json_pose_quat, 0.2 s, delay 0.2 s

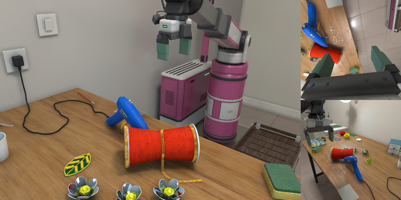R 64 -831 255, 0 0 -100, 12 99 0, 94. Camera 490 -1487 437, -57 72 -41, 78 63 2
{"arm": {"position": [0.064, -0.831, 0.255], "rotation": [0.001, 0.058, 0.998, 0.002], "gripper": 0.094}}

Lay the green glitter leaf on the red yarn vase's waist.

{"arm": {"position": [0.048, -0.927, 0.228], "rotation": [-0.002, 0.208, 0.978, 0.002]}}
